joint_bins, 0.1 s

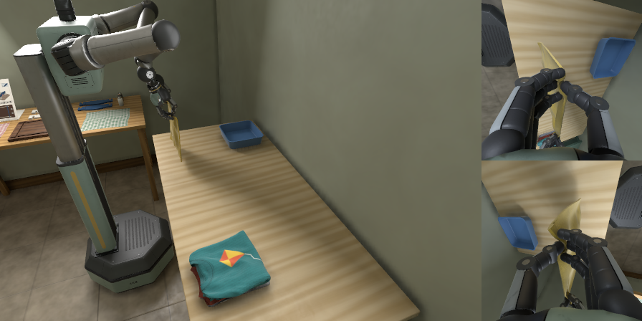R joints 106 26 -116 141 -72 -26 23, 392 -106 301, 34 6 -94, -94 2 -34, 1, tips 0 -5 143, 23 2 144, 0 13 148, -23 3 145. L joints 106 25 -116 142 -71 -26 25, 389 102 300, 34 -7 -94, 94 3 34, 3, tips 0 7 143, 23 -4 144, 0 -13 148, -23 -4 145. Torso joints 920. Base. Camera 291 -1400 897, 28 77 -57, 94 -34 0

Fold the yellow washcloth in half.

124 130 126 124 131 125 121 0 128 128 128 128 128 128 128 128 128 128 128 128 124 130 127 124 130 125 122 0 128 128 128 128 128 128 128 128 128 128 128 128 128 128 128 128
